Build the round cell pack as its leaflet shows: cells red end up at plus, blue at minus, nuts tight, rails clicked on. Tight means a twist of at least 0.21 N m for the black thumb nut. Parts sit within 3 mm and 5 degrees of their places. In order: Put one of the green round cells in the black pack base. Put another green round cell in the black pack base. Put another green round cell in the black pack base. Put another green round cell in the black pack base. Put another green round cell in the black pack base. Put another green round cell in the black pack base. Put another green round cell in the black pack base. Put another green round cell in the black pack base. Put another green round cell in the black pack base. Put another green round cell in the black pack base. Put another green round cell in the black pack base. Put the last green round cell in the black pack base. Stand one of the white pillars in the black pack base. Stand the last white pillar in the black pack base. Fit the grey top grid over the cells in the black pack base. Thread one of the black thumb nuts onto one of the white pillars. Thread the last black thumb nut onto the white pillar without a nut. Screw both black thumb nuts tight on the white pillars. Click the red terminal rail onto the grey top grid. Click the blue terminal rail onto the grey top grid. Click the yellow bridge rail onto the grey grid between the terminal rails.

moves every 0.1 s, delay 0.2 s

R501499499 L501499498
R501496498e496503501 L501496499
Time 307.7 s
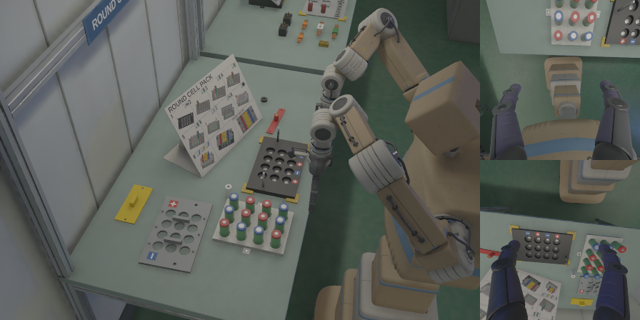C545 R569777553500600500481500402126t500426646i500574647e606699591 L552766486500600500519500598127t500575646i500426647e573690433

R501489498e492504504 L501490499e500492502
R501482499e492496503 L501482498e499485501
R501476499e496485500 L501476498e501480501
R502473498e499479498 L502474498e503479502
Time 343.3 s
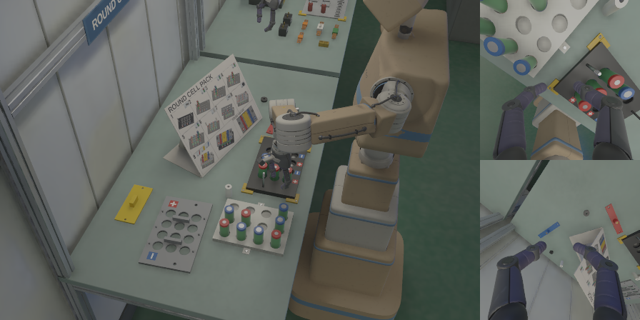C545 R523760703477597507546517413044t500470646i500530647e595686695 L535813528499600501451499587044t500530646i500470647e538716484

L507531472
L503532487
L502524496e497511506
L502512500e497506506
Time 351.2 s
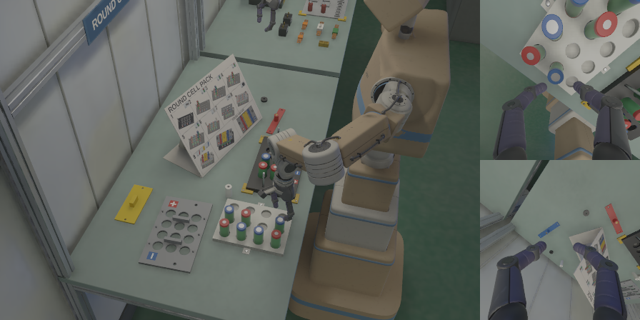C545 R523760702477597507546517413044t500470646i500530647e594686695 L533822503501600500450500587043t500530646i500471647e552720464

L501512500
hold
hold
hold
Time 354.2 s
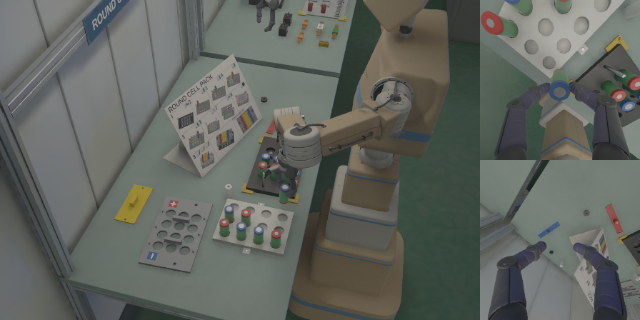C545 R523760703477597507546517413044t500470646i500530647e594685694 L538810532500600500450500587027t500521646i500478646e538717485

L513483554e489482560
L512482555
L511487552
L511499547
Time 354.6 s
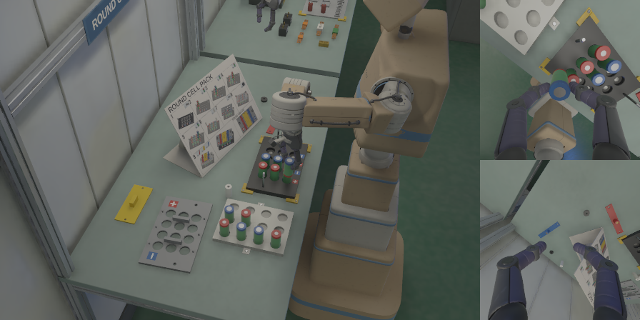C545 R523760703477597507546517413044t500470646i500530647e595685695 L544802560500600500450500587027t500521646i500478646e532709511

L509516535
L504536517
L501542502501501501500
L500535497
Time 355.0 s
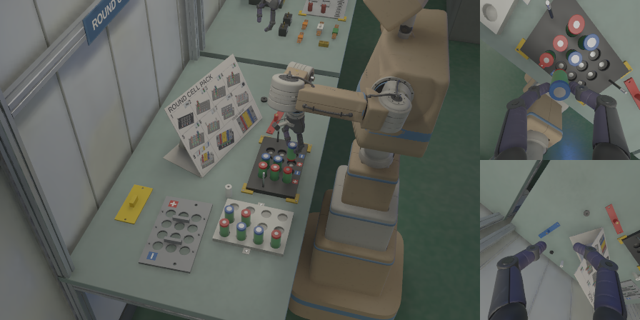C545 R523760703477597507546517413044t500470646i500530647e595685695 L546813573501600499450501587027t500521646i500478646e532716528

L500522497
hold
L501501498
hold
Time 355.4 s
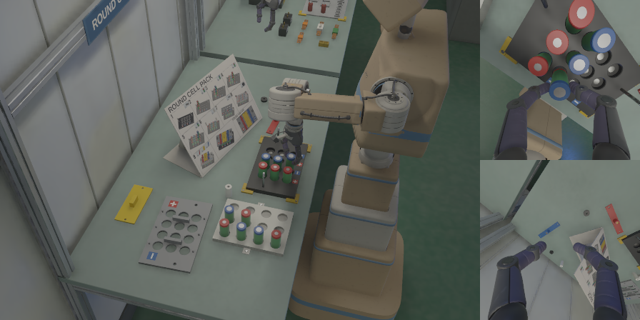C545 R523760703477597507546517413044t500470646i500530647e595685695 L546821572500600500451500587027t500521646i500478646e532724529

hold
L501498499
hold
L501503499
L500508499
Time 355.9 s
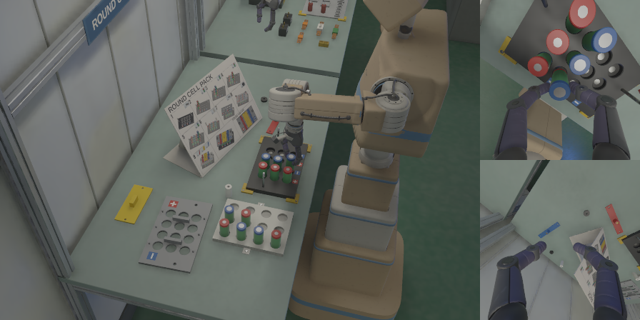C545 R523760703477597507546517413044t500470646i500530647e595685695 L546821572499600500451500587027t500521646i500478646e532724529

L500510499
L501510499
L501506499
hold
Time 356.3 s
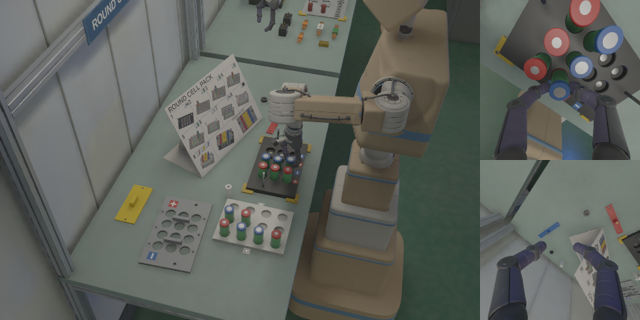C545 R523760703477597507546517413044t500470646i500530647e595685695 L546826572500600500451500587027t500521646i500478646e533727529

hold
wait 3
L502499498
hold
hold
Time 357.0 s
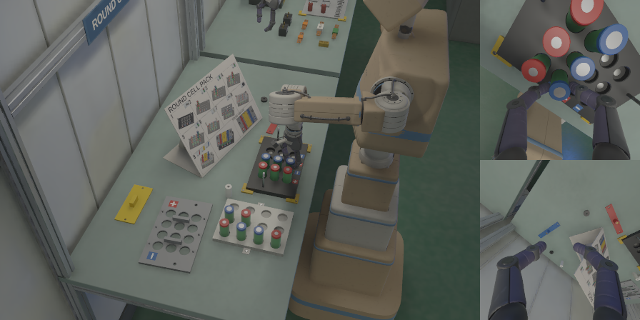C545 R523760703477597507546517413044t500470646i500530647e595685695 L546827572499600500451500587027t500521646i500478646e533728529

hold
L501498499t500492497i500513496
L501496499t500499500i500501500
L501489499t500502500i500498500
L500480497t500504500i500496500
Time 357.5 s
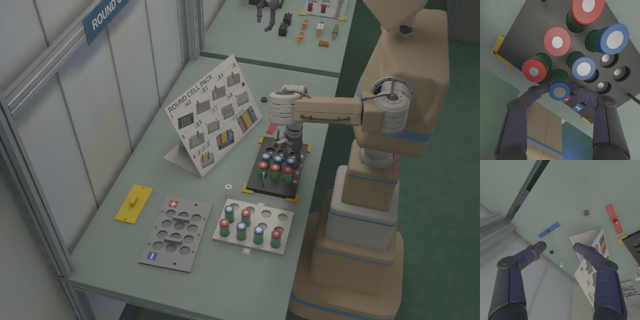C545 R523760703477597507546517413044t500470646i500530647e595685695 L546826572500600500451500587028t500522646i500478646e533727529

L495470491t500507500i500494500
L490466483
L481477469
L472491456
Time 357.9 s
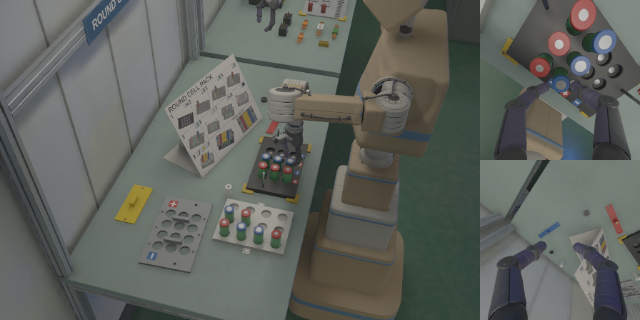C545 R523760703477597507546517413044t500470646i500530647e595685695 L544815569499600500451499587040t500528646i500472647e532719524

L468498451
L468499451
L467499450
L469498451
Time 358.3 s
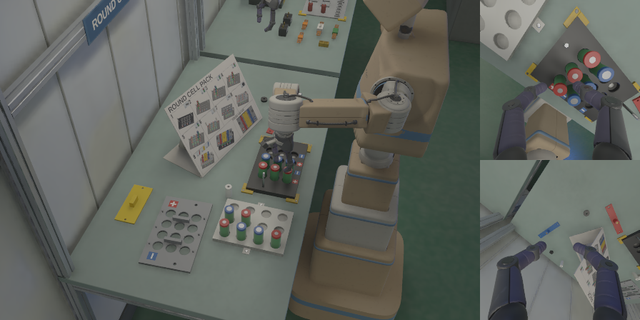C545 R523760703477597507546517413044t500470646i500530647e595685695 L532813551500600500451499587043t500529646i500471647e532716502

L468498450
L468499451
L467499450e510497477
L469501452e507497486
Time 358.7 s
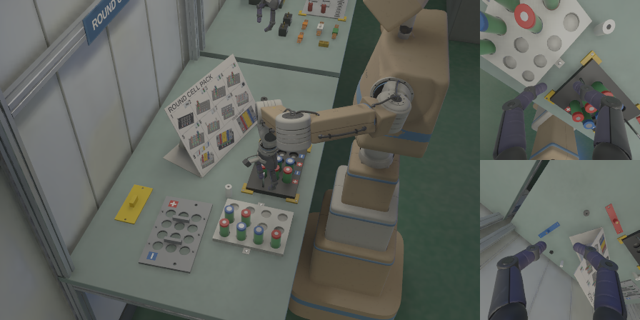C545 R523760703477597507546517413044t500470646i500530647e595685695 L516813528500600501451500587043t500529646i500471647e538716486

Re496504499 L478515466e501508497
L486530478
L494531490
L499523498
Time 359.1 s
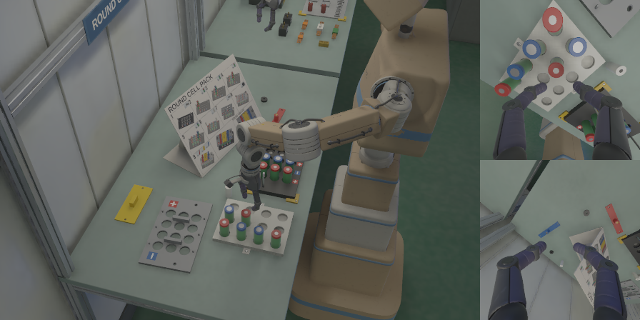C545 R523760703477597507546517413044t500470646i500530647e594686695 L505820511501600500451500587043t500530646i500471647e539719482

L502512501
hold
L502499500500499500500
hold
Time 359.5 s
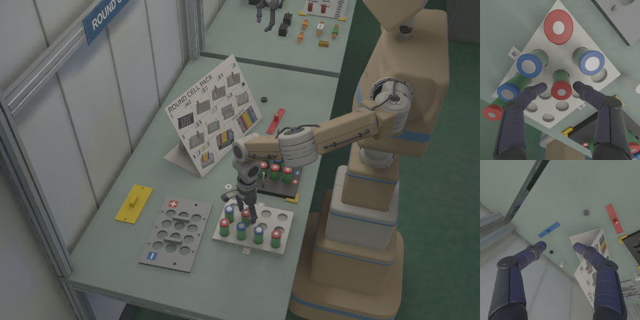C545 R523760703477597507546517413044t500470646i500530647e594686695 L505827511500600500451500587043t500529646i500471647e539723483

hold
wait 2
L501498501
hold
L501498501
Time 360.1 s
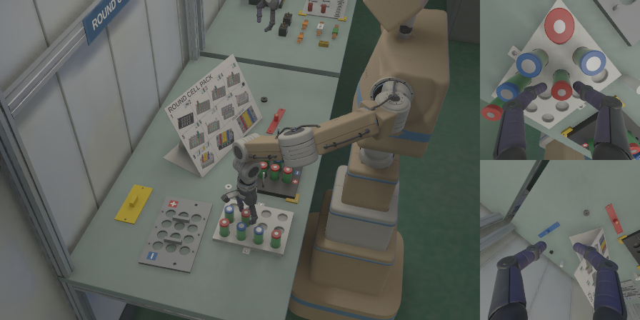C545 R523760703477597507546517413044t500470646i500530647e594686695 L505827511500600500450500587043t500529646i500471647e539723483

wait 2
Lt500495500i500505500
hold
Lt500495500i500505500
Lt500495500i500505500
Lt500495500i500505500
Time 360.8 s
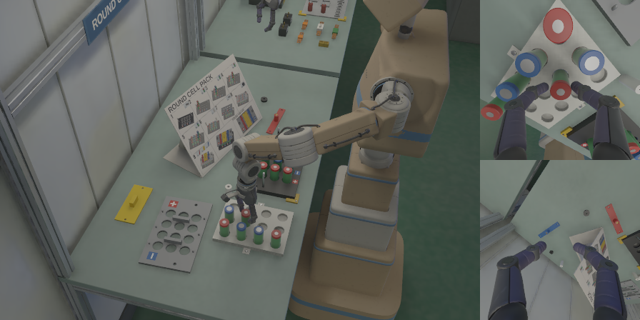C545 R523760703477597507546517413044t500470646i500530647e594686695 L505827511500600500450500587034t500525646i500475647e538723484

Lt500501500i500505500
Lt500497499i500505498
Lt500490496i500513495
Lt500483494i500520492
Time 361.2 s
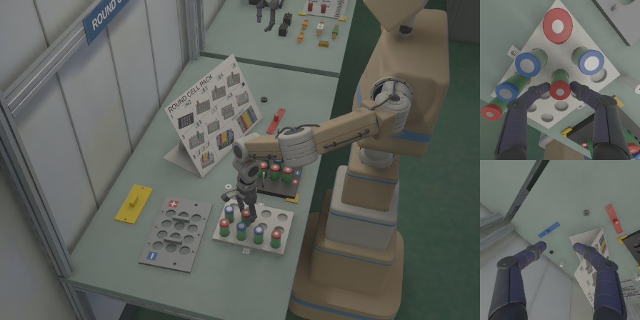C545 R523760703477597507546517413044t500470646i500530647e594686695 L505827511500600500450500587030t500524646i500478647e538723484

Lt500483494i500521492
L502496500i500522492
L502485500
L501471501
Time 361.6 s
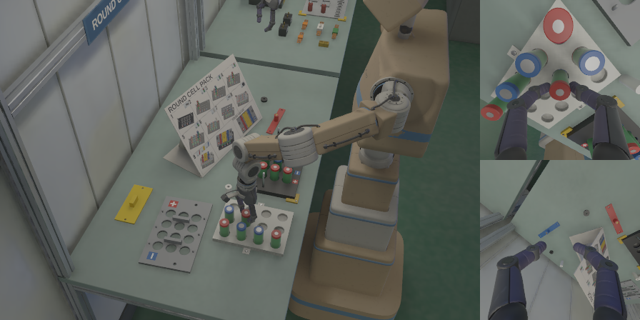C545 R523760703477597507546517413044t500470646i500530647e594686695 L505826511500600500450500587027t500522646i500479646e539723483

L503457506
L506450514
L511460531
L515476548
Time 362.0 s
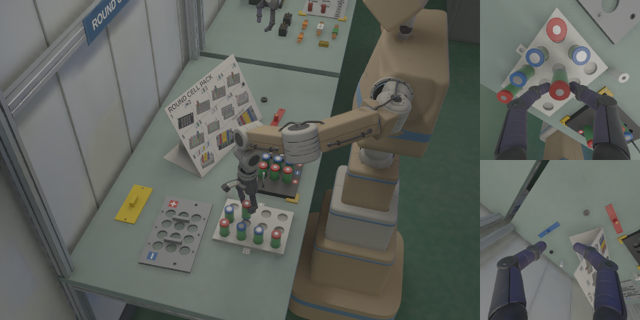C545 R523759702477597507546517413044t500470646i500530647e594686695 L506808515499600500450499587027t500522646i500478646e540714481

L517485558
L518489560e485494544
L519490559e488493546
L519489558
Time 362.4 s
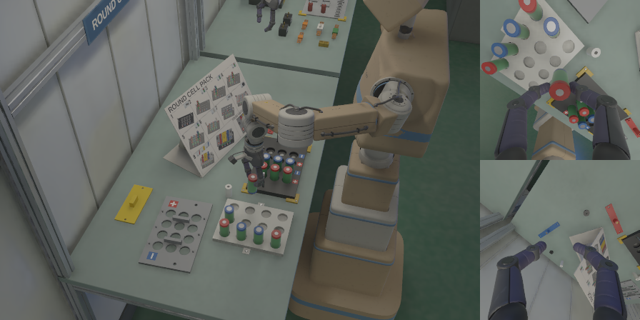C545 R523760703477597507546517413044t500470646i500530647e594686695 L513803540500600500450500587027t500522646i500478646e535710494

L519490559
L518490559e498491554
L518491558e503489556
L518492557
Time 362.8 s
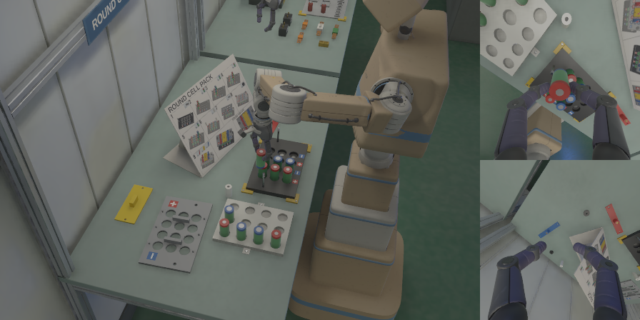C545 R523760703477597507546517413044t500470646i500530647e595686695 L520799563500600500450500587027t500522646i500478646e532707516

L517505552
L515520546
L508537527
L503548509
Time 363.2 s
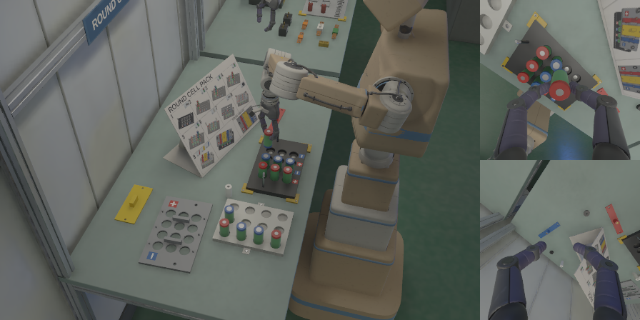C545 R523760703477597507546517413044t500470646i500530647e595686695 L527804588501600499450501587027t500522646i500479646e536709539

L501542499
L501530497
L500514497
hold
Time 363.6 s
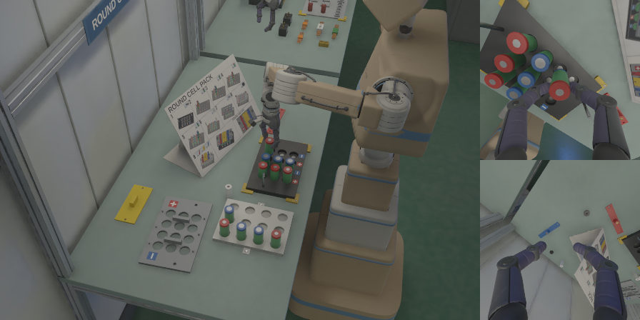C545 R523760703477597507546517413044t500470646i500530647e594686695 L527820589501600500450501587027t500522646i500478646e537722544

hold
hold
hold
L501499498
L501499497
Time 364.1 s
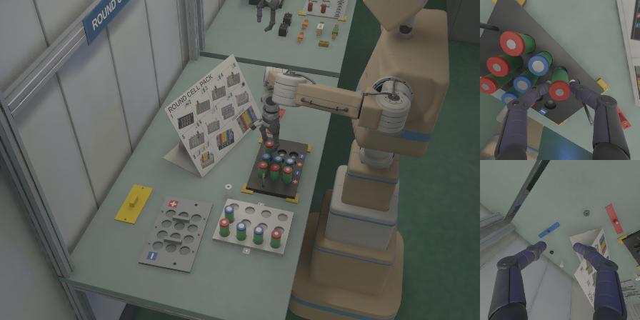C545 R523760703477597507546517413044t500470646i500530647e594686695 L527821589500600500450500587027t500522646i500478646e537722544

L501499496
L501499497
hold
hold
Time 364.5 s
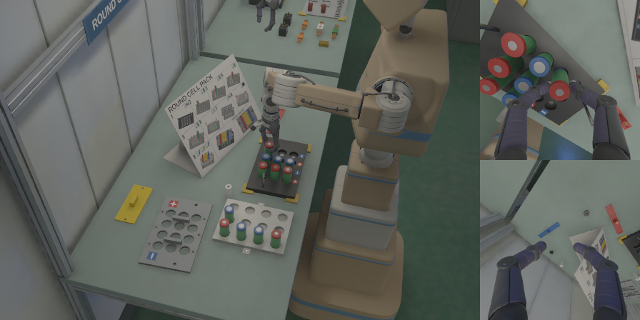C545 R523760703477597507546517413044t500470646i500530647e594686695 L527821589500600500450500587027t500522646i500478646e537723543

L501503499
L501507499
L501510499
L501510499
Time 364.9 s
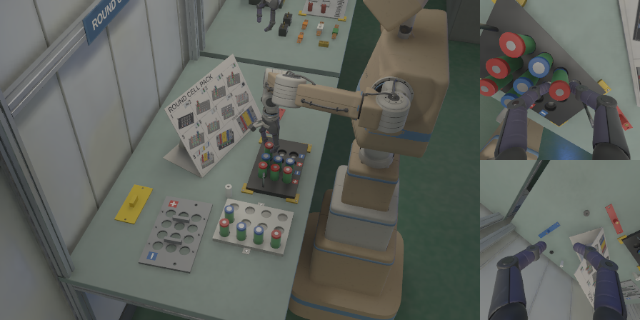C545 R523760703477597507546517413044t500470646i500530647e595686695 L527824589500600500450500587027t500522646i500478646e537724544

L501506499
hold
hold
Lt500489496i500517494
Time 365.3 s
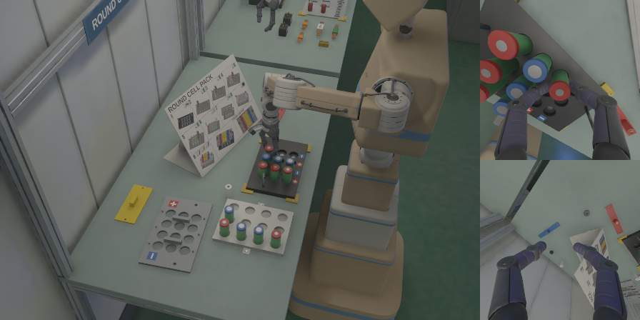C545 R523760703477597507546517413044t500470646i500530647e594686695 L527827589500600500450500587027t500522646i500478646e537726545

L501496498t500496499i500506498
L501489498t500501500i500499500
L501480497t500503500i500497500
L501470490t500505500i500495500
L501464479t500507500i500493500
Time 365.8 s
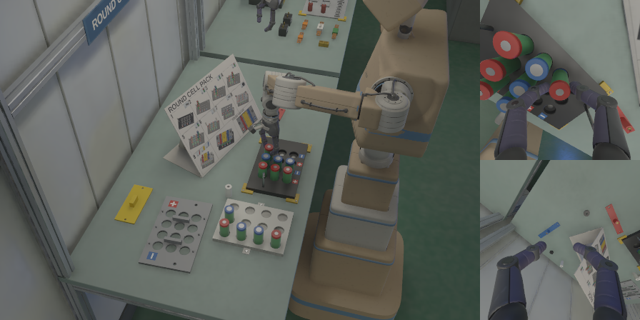C545 R523760703477597507546517413044t500470646i500530647e594686695 L527823589500600500450500587031t500524646i500476647e537724543

L502477462t500505500i500495500
L502491447
L502498439
L502499439
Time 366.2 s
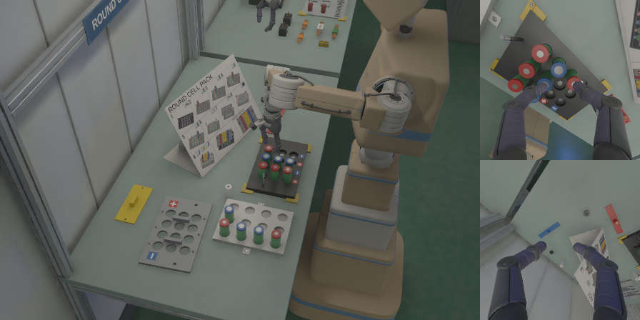C545 R523760703477597507546517413044t500470646i500530647e594686695 L527813571499600501450499587043t500530646i500471647e532716527

L502499439
L502499440
L502499441
L502499440
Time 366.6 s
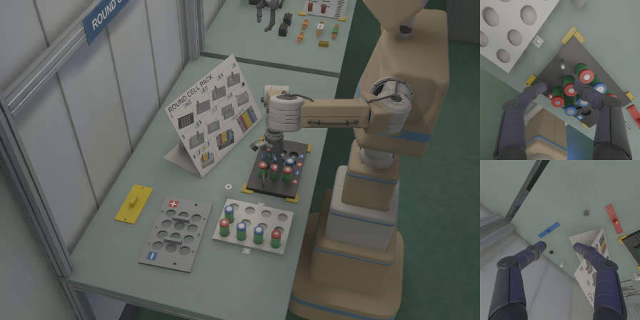C545 R523760703477597507546517413044t500470646i500530647e595686695 L528813548500600501450499587043t500530646i500471647e533714502

L502499440
L502499441
L502499441
L502499442
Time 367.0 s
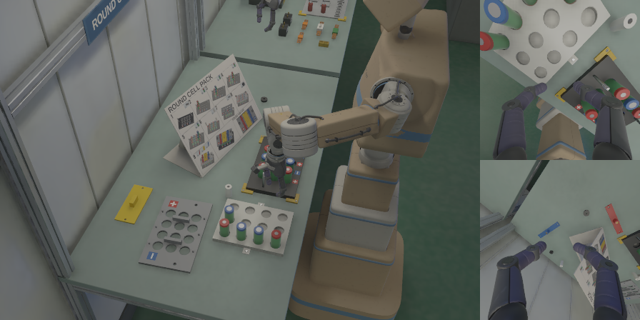C545 R523760703477597507546517413044t500470646i500530647e594686695 L528813518500600501450499587043t500530646i500471647e542715478

L502498442
L503501444
Re497501498 L502516456499501501500e524514478
L501530473e509517493
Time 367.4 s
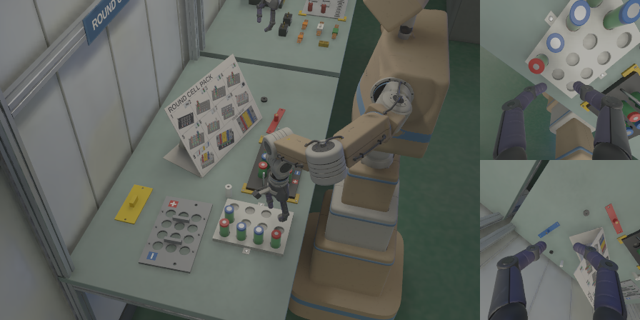C545 R523759703477597507546517413044t500470646i500530647e594686695 L529813496500600501450499587043t500530646i500471647e558717459

L501531488e498514502
L500523497
L501512501
hold
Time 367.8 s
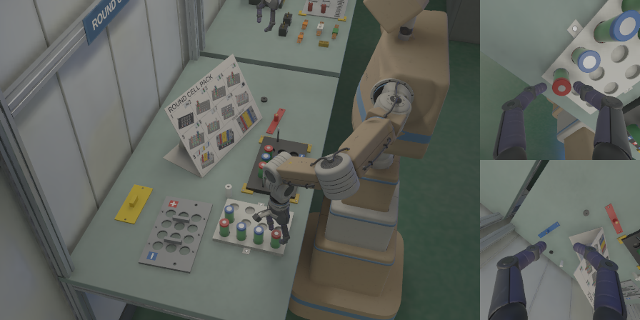C545 R523760702477597507546517413044t500470646i500530647e594686695 L529827489500600500451500587043t500530646i500471647e559723458

hold
hold
hold
hold
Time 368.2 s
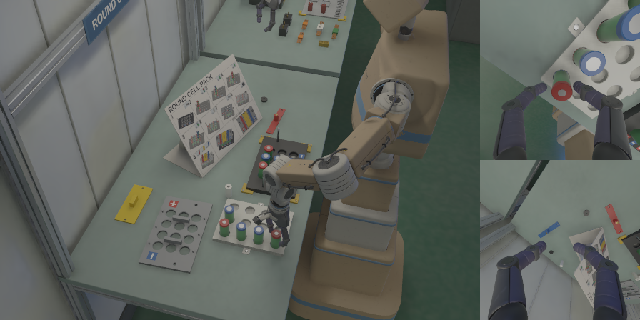C545 R523759702477597507546517413044t500470646i500530647e594686695 L529827489500600500451500587043t500530646i500471647e559723458

hold
L501498503
hold
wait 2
Lt500496500i500505500
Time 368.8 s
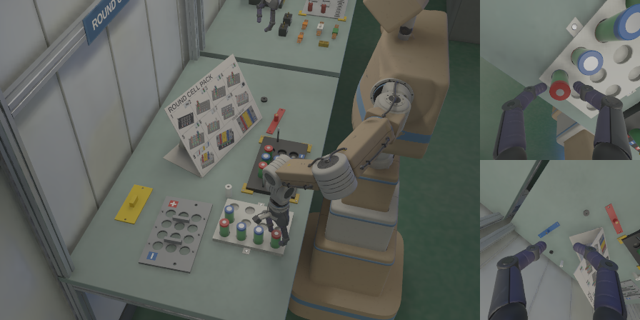C545 R523760703477597507546517413044t500470646i500530647e594686695 L529827490500600500451500587043t500530646i500471647e559723458

hold
Lt500496500i500505500
L501498501t500496500i500505500
Lt500496500i500505500
Lt500496500i500505500
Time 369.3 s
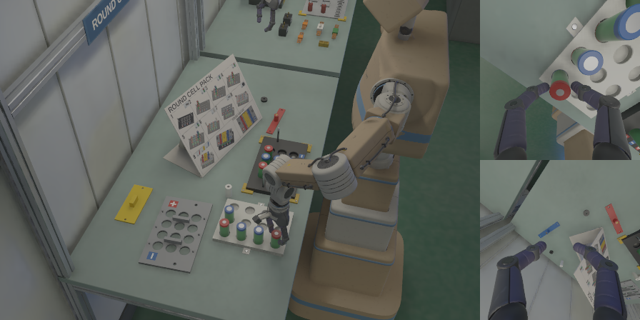C545 R523759703477597507546517413044t500470646i500530647e594686695 L529827490500600500451500587032t500524646i500476647e559723458

Lt500501500i500501500
Lt500495498i500509497
Lt500489497i500517494
Lt500484495i500523491
L501493500
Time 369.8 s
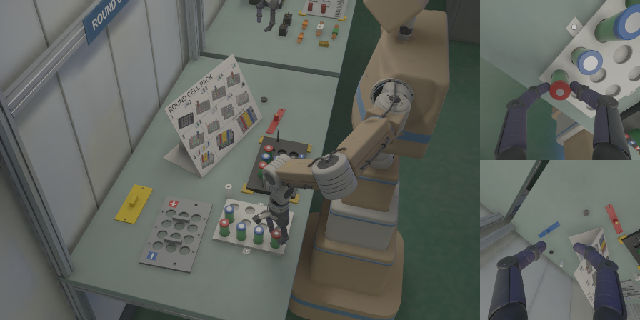C545 R523760702477597507546517413044t500470646i500530647e594686695 L529827490500600500451500587028t500523646i500479646e558723458

L502482500i500523491
L502474510t500485495
L504475529
L505479546
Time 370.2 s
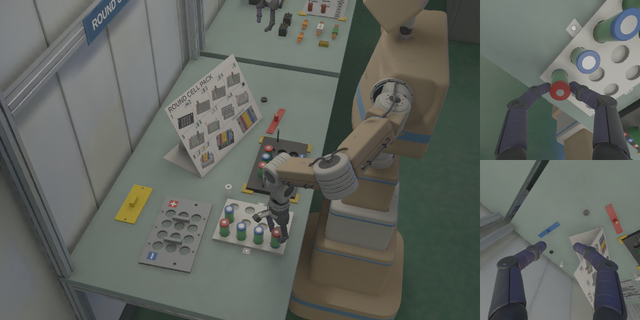C545 R523759702477597507546517413044t500470646i500530647e594686695 L529821491499600500451500587027t500522646i500479646e560721457

L506483556
L507486558
L507487558
L507486559501499499500e468490547
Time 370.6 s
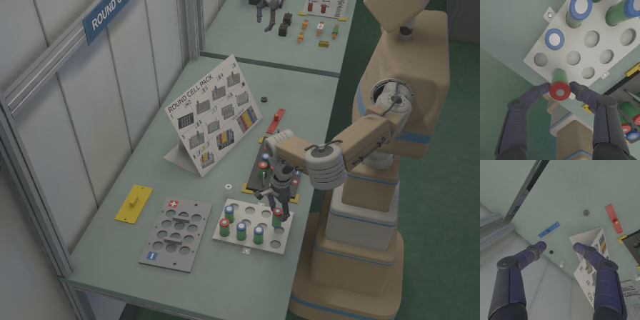C545 R523760703477597507546517413044t500470646i500530647e594686695 L531814513499600500451500587027t500522646i500479646e548719469

L507486557
L507486558
L508487558e482490556
L507486558e488484560
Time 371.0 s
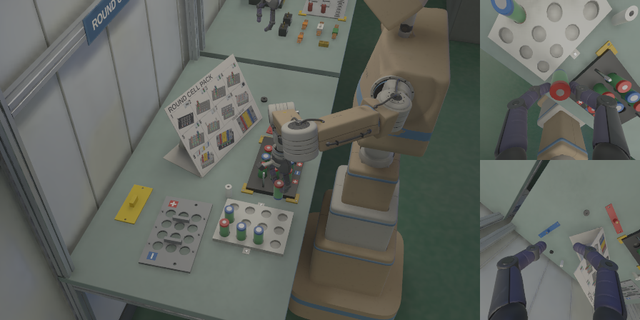C545 R523760703477597507546517413044t500470646i500530647e594685695 L533808538500600500450500587027t500522646i500479646e535715491

L507485557e493487557
L507485558e498491556
L507486557e503490555
L506491554e508489554
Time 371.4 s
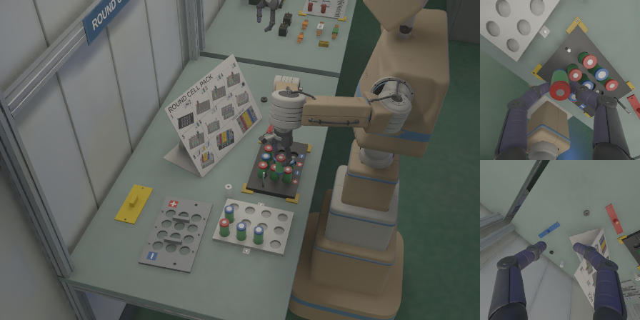C545 R523760703477597507546517413044t500470646i500530647e594686695 L536803564500600500450500587027t500522646i500479646e532710517

L505502548e510498549
L504518536
L502537517
L501544503
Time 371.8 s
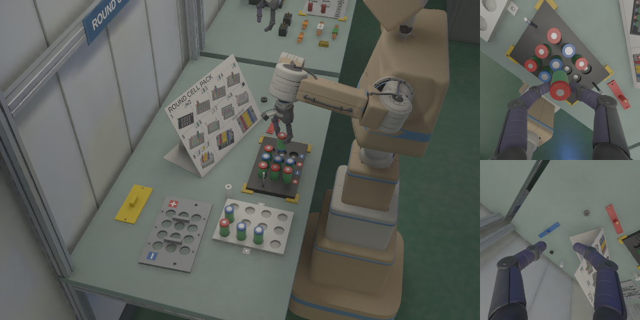C545 R523760703477597507546517413044t500470646i500530647e594686695 L538803584500600500450500587027t500522646i500479646e535709538

L500536496
L501522496
L501508497
L501501498
